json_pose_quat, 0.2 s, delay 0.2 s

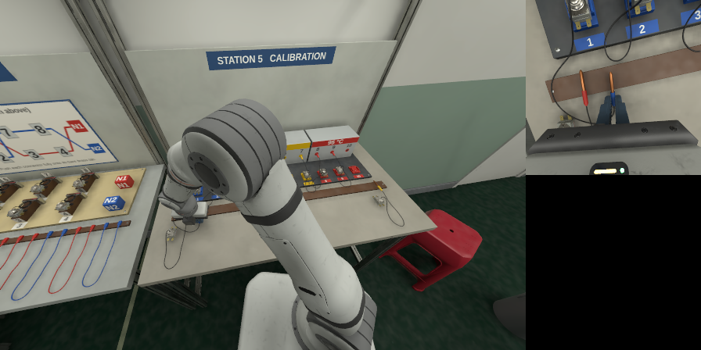R 328 438 18, 19 3 -98, 13 -99 0, 6. Base. Head 5 46. Camera 3 157 637, 69 6 -72, 9 -100 0
{"arm": {"position": [0.328, 0.438, 0.018], "rotation": [0.007, -0.993, -0.067, -0.098], "gripper": 0.006}, "base": [0.000, 0.000, 0.000], "head": [0.089, 0.808]}

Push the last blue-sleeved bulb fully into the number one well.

{"arm": {"position": [0.334, 0.440, 0.064], "rotation": [0.007, -0.993, -0.067, -0.097], "gripper": 0.000}, "base": [0.000, 0.000, 0.001]}
